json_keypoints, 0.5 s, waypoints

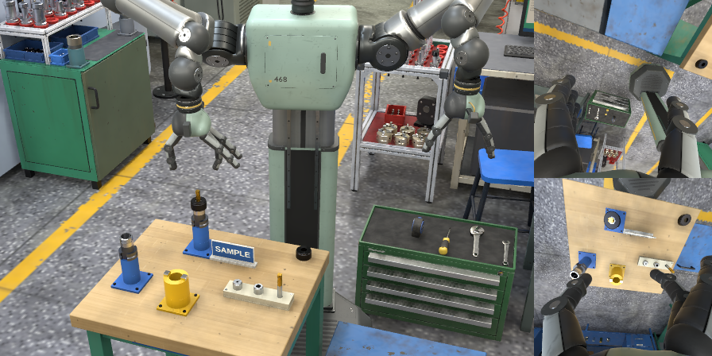R 487 -235 306, -1 3 -100, 0 100 3, 86, tips 0 -56 145, 23 102 129, 0 48 147, -23 102 129. L 413 396 334, 0 0 -100, 0 -100 0, 126, tips 0 76 145, 23 -74 147, 0 -74 147, -23 -74 147. Base. Camera 1929 85 1087, -87 -9 -49, -9 100 -2
{"right": {"points": [488.7, -238.6, 426.4, 487.6, -288.2, 304.9, 487.4, -181.8, 308.1], "thumb": [0.0, -56.5, 145.3], "index": [23.0, 102.1, 129.3], "middle": [0.0, 47.7, 146.5], "ring": [-23.0, 102.1, 129.3]}, "left": {"points": [413.2, 396.6, 453.7, 412.9, 323.3, 333.9, 412.9, 469.4, 333.5], "thumb": [0.0, 75.7, 144.9], "index": [23.0, -74.1, 146.5], "middle": [0.0, -74.1, 146.5], "ring": [-23.0, -74.1, 146.5]}, "base": [0.0, 0.0, 0.000]}

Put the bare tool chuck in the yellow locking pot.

{"right": {"points": [544.6, -360.9, 376.0, 543.5, -393.7, 254.4, 543.2, -317.9, 257.7], "thumb": [0.0, -40.7, 145.3], "index": [23.0, 102.1, 128.9], "middle": [0.0, 32.9, 146.5], "ring": [-23.0, 102.1, 128.9]}, "left": {"points": [413.1, 396.1, 454.2, 412.8, 322.7, 334.4, 412.8, 468.8, 334.0]}}
